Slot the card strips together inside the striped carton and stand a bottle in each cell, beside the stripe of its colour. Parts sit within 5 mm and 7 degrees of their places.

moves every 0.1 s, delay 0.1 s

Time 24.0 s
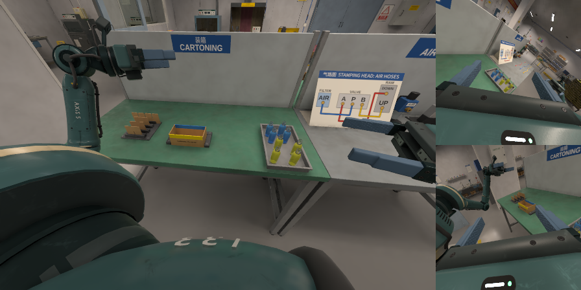C542 R563543303413508549550505587110e618580213 L469526367591507542541464416110e411586307 E531542

hold
B500501501
B501503503
B503507505
B505511507
B506515510
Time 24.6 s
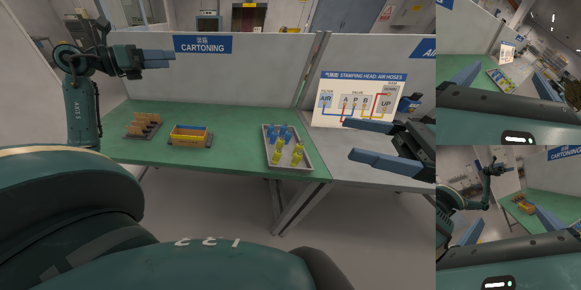C542 R563543303413508549550505587110e617580214 L469526367591507542541464416110e410586307 E531542

B507518513
B509521516
B510523518
B511526519
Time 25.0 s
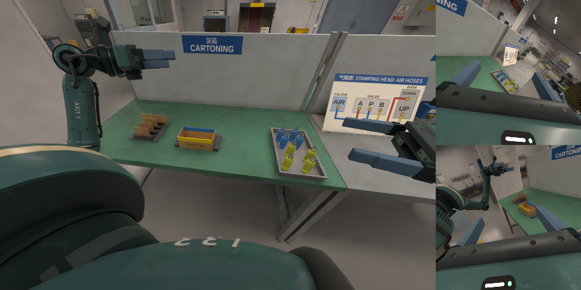C542 R563543303413508549550505587110e617580215 L469526367591507542541464416110e410586308 E531542

B512529521
B513532523
B513533524
B514535525
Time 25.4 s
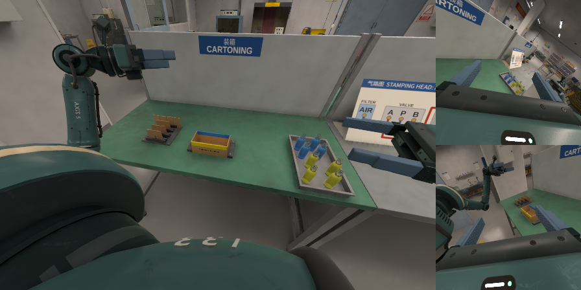C542 R563544303413508549550506587110e617580216 L469526367591507542541464416110e409586308 E531542

B514536526
B515538528
B515539528
B516539528
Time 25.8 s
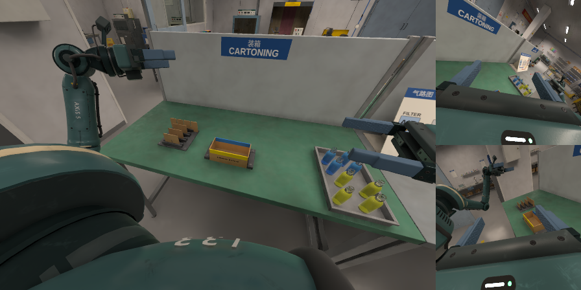C542 R563543303413508549550505587110e616580216 L469526367591507542541464416110e409586308 E531542

B516538528
B515538529
B515538528
B515538527
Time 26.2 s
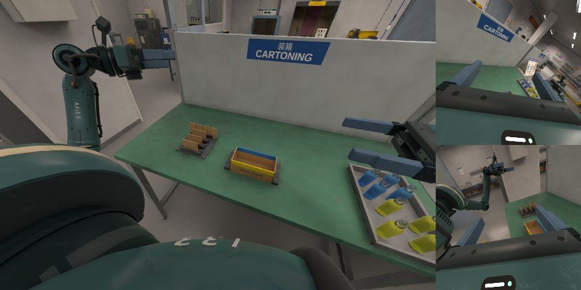C542 R563544303413508549550506587110e616580216 L469526367591507542541464416110e409586308 E531542

B515536526
B514534525
B513533524
B512531522
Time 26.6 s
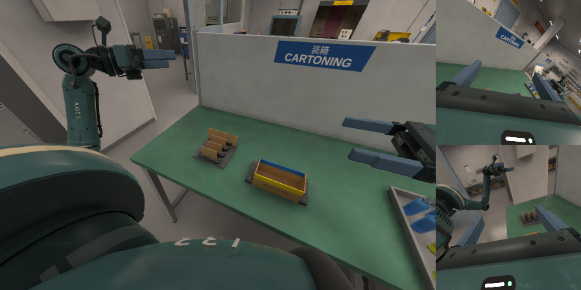C542 R563544303413508549550506587110e617580216 L469526367591507542541464416110e409586308 E531542

B511528521
B510525519
B509523517
B508520514
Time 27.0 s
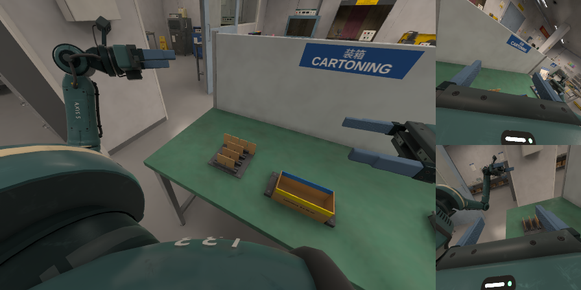C542 R563543303413508549550506587110e617580215 L469526367591507541541464416110e410586307 E531542

B507516512
B506513509
B504510507
B503506504
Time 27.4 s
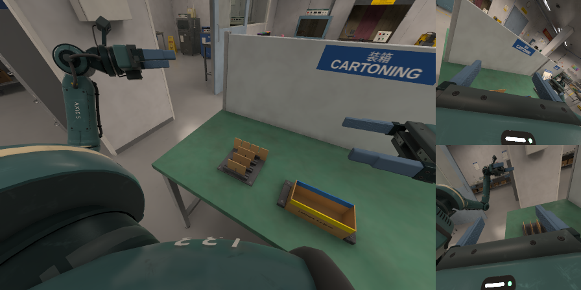C542 R563544303413508549550506587110e617580214 L469526367591507541541464416110e411586307 E531542

hold
hold
hold
hold
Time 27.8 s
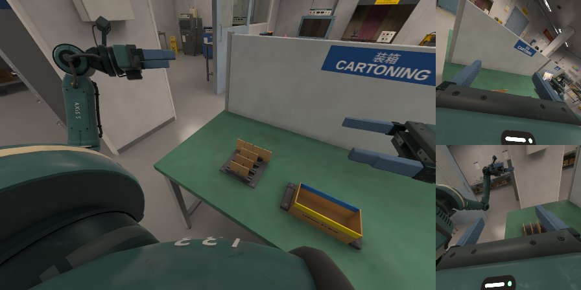C542 R563544303413508549550505587110e618580213 L469526367591507542541464416110e411586307 E531542

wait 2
E499500
E485500
E458499
E424499
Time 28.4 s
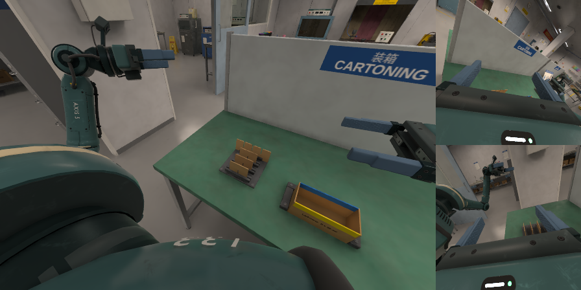C542 R560543305412508547547505588110e618580217 L464526366589507544544464418110e409586304 E529542

E394498
E374498
E367498
E374498
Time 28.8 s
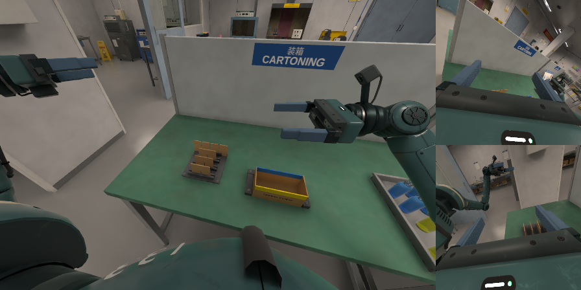C542 R520544323400508503504505600110e611580269 L407526336561507579575464445110e384586256 E503542

E397498
E431498
hold
hold
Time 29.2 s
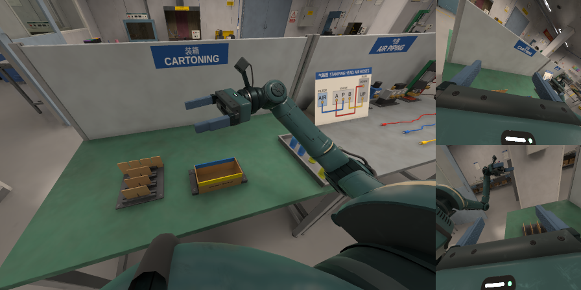C541 R479544323408508462462505592110e584581311 L371526288523507597591464481110e383586205 E479541

hold
hold
hold
hold
R499501500500500500460 L501501500500500500460
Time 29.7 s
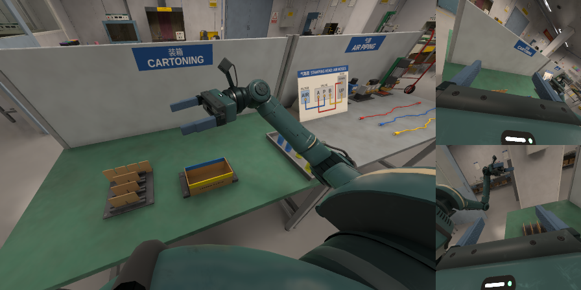C541 R476544322409508459459505591110e581581313 L369526284520507598592464484110e384586202 E477541

R496504502500500499460 L504504502500501501460
R490508504501500498460 L508509505499502502460
R482516508503500494460 L515516508496505505460
R475524511506500489460 L520522509493509509460
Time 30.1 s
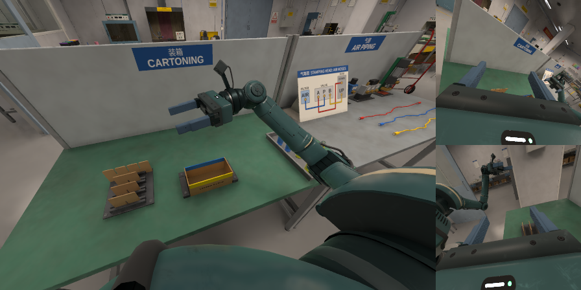C541 R471548324410513459460505591079e578580315 L373530286523510597592467481083e385588202 E477541

R470529513507501485460 L522524509492511511460
R468531514507501484460 L522524510492512511460
R468531514508501484460 L522524510492512511460
R468531515508501484500 L521524509492512511466
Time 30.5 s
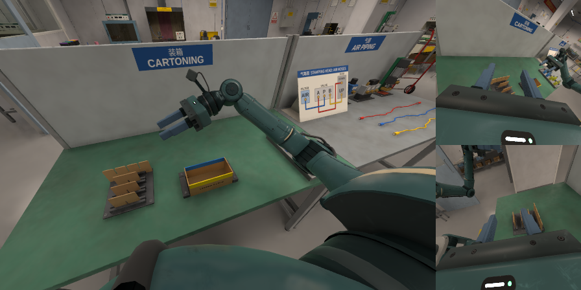C541 R458561329415537462461505592043e566574322 L383541290537526589593479468047e383586201 E477541

R468531515508501484500 L521524509492512511500
R468532515508501484500 L521525509492512511500
R469531515508501484500 L520524508492511511500
R470531514508501484500 L520524508492511511500
